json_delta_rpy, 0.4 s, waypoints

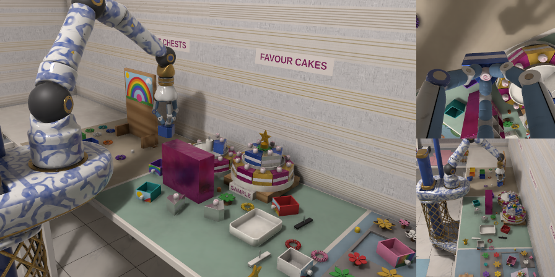R 526 84 936, 0 0 -100, 56 -83 0, 12, tips 0 -14 145, 13 7 146, -12 6 146. Base. Camera -321 -969 1391, 67 65 -36, 70 -71 2

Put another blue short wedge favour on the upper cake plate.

{"arm": {"position": {"x": 94.0, "y": -102.3, "z": 13.9}, "rotation": {"roll": -0.4, "pitch": -0.3, "yaw": -6.2}, "grip": 0.00, "thumb": {"thumb_x": 0.0, "thumb_y": 7.2, "thumb_z": -3.6}, "index": {"index_x": -9.9, "index_y": -5.3, "index_z": -5.1}, "middle": {"middle_x": 10.1, "middle_y": -5.1, "middle_z": -5.1}}, "base": {"forward": 0.0, "left": 0.1, "turn_left": 0.0}}
